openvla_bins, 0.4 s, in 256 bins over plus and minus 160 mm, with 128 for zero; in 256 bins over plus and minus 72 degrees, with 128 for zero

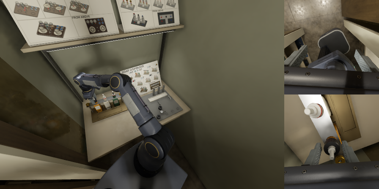R -396 47 784, 0 67 75, 11 74 -66, 47. L -411 418 147, 0 66 75, -19 -74 65, 110. Base. Head -45 48. Camera 778, 0 -66 -75

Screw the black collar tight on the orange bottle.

128 129 128 128 118 117 100 128 128 128 128 128 128 255 128 128 128 128 128
